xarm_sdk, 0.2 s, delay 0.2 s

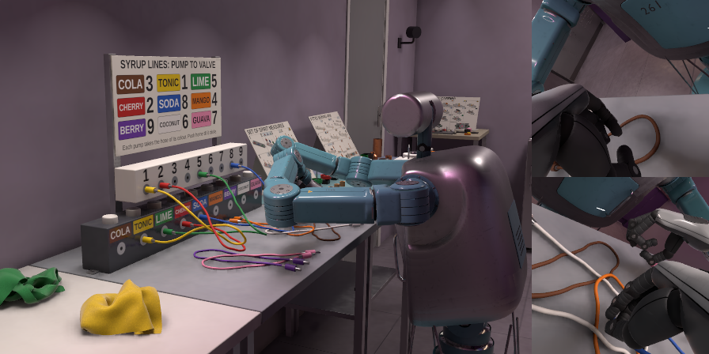R 571 -103 54, 3 8 -100, -70 71 3, 0, tips 16 41 123, 23 55 125, 7 55 125. L 444 -8 56, 5 -7 -100, 63 78 -2, 7, tips 17 -31 105, 18 -62 107, 6 -43 73. Base. Camera -212 1672 520, 44 -88 -18, -89 -45 0
right.set_servo_cartesian([571.0, -102.9, 53.9, 178.2, 4.5, -135.4])
right.set_gripper_position(0)
right.move_thumb(15.5, 41.2, 123.2)
right.move_index(23.4, 55.0, 124.7)
right.move_middle(6.6, 54.5, 124.7)
left.set_servo_cartesian([443.8, -8.0, 55.9, -178.8, 4.9, 141.0])
left.set_gripper_position(64)
left.move_thumb(17.4, -30.6, 105.4)
left.move_index(17.9, -62.2, 107.0)
left.move_middle(6.2, -43.4, 72.9)
base.move(0.0, 0.0, 0.0)

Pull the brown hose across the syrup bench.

right.set_servo_cartesian([573.0, -99.7, 49.9, 178.8, 5.1, -133.7])
right.set_gripper_position(27)
right.move_thumb(15.5, 37.8, 123.9)
right.move_index(23.4, 55.5, 124.9)
right.move_middle(6.9, 56.2, 125.2)
left.set_servo_cartesian([443.7, -8.2, 55.9, -178.7, 4.9, 141.0])
left.set_gripper_position(65)
left.move_thumb(17.3, -30.8, 106.5)
left.move_index(17.9, -63.5, 108.2)
left.move_middle(6.2, -43.3, 74.7)
